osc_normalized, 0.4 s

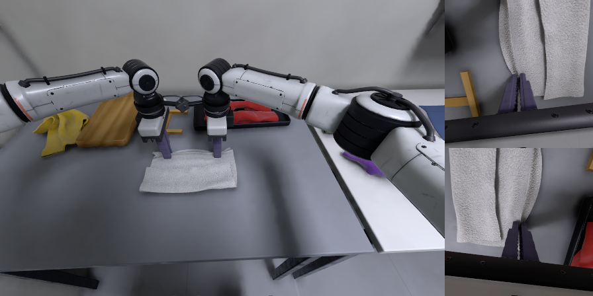R 534 16 16, 0 1 -100, 100 4 0, 5. L 530 178 16, 0 0 -100, -100 -3 0, 6. Base. Head 0 48. Camera 148 0 466, 67 0 -74, 0 -100 0

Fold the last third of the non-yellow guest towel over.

[-0.001, 0.004, 0.012, 0.004, -0.003, 0.003, 0.91, -0.003, 0.006, 0.018, 0.000, 0.000, 0.000, 0.89, 0.000, 0.000, 0.000, 0.000, 0.000]
